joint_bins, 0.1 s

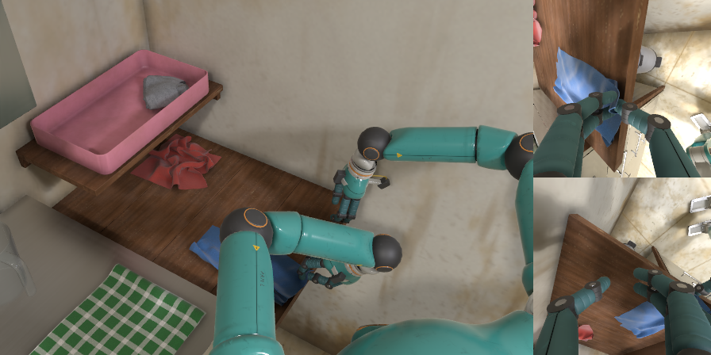R joints 111 55 -96 87 -79 59 65, 589 -122 909, 18 18 -97, -97 22 -14, 32, tips 0 -25 145, 12 24 147, -12 23 147. L joints 108 14 -97 92 -114 99 -30, 462 -13 838, 46 43 -78, -53 -57 -63, 0, tips 0 -4 143, 12 -15 146, -12 -15 146. Torso joints 444. Base. Camera -221 311 1848, 70 -22 -68, -28 -96 2

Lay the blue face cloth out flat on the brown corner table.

128 128 128 130 126 127 129 64 128 128 128 128 128 128 128 128 128 130 135 132 134 132 127 142 0 128 128 128 128 128 128 128 128 128 128 128 128 128
